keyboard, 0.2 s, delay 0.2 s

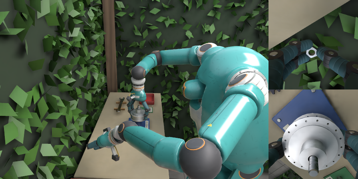R 18 577 1034, 0 100 -1, -78 1 63, 68, tips 0 -48 145, 12 37 146, -12 39 146. L -171 559 742, -63 61 48, -71 -22 -67, 6, tips 0 13 145, 12 -9 147, -12 -12 146. Base. Camera 652, 0 39 92, 100 1 0

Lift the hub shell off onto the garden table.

R> r7 x16 L> x6
